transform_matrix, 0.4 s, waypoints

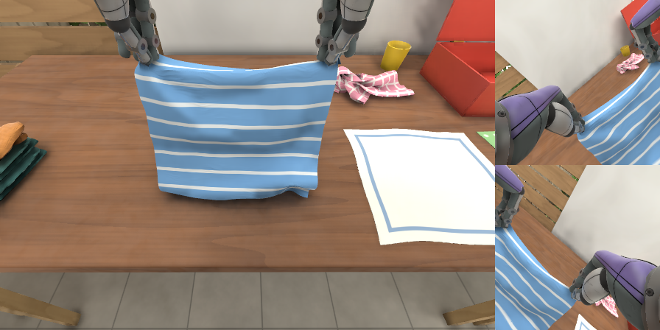R 498 -99 231, 16 3 -99, 97 19 16, 0, tips 14 41 124, 22 48 125, 4 49 125, -13 47 122. L 497 124 231, 16 -3 -99, -97 19 -16, 0, tips 16 -43 125, 21 -52 126, 4 -49 127, -13 -47 122. Base. Head 0 49. Camera 209 0 351, 66 0 -75, 0 -100 0
right matrix: -0.188 0.970 0.157 0.498 0.982 0.186 0.029 -0.099 -0.001 0.160 -0.987 0.231; gripper: 0.000; thumb: 0.014 0.041 0.124; index: 0.022 0.048 0.125; middle: 0.004 0.049 0.125; ring: -0.013 0.047 0.122
left matrix: -0.189 -0.969 0.156 0.497 -0.982 0.186 -0.032 0.124 0.002 -0.159 -0.987 0.231; gripper: 0.000; thumb: 0.016 -0.043 0.125; index: 0.021 -0.052 0.126; middle: 0.004 -0.049 0.127; ring: -0.013 -0.047 0.122
base: 0.000 0.000 0.000
head: -0.001 0.851

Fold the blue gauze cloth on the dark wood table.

right matrix: -0.161 0.976 0.147 0.538 0.987 0.159 0.025 -0.099 0.001 0.149 -0.989 0.207; gripper: 0.001; thumb: 0.016 0.055 0.119; index: 0.021 0.040 0.122; middle: 0.004 0.045 0.123; ring: -0.013 0.048 0.122
left matrix: -0.166 -0.974 0.152 0.537 -0.986 0.164 -0.029 0.124 0.004 -0.154 -0.988 0.208; thumb: 0.017 -0.057 0.119; index: 0.020 -0.043 0.123; middle: 0.004 -0.043 0.124
